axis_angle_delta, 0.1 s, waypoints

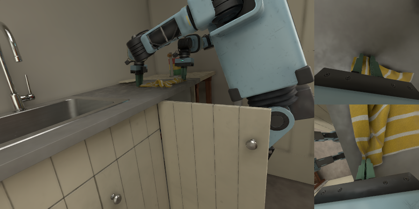R 358 -116 931, 5 18 -98, 100 -5 4, 2. L 593 41 925, 14 4 -99, -2 -100 -4, 20. Base. Camera -94 836 1064, 56 -78 -26, -83 -55 -12

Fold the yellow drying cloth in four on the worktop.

right position: 0.1 0.0 0.1; rotation: 0.12 -0.99 0.03 0.7; gripper: 0.0
left position: 0.0 0.0 -0.3; rotation: -0.97 -0.05 -0.25 0.6; gripper: 1.4
base: 0.0 0.0 0.0
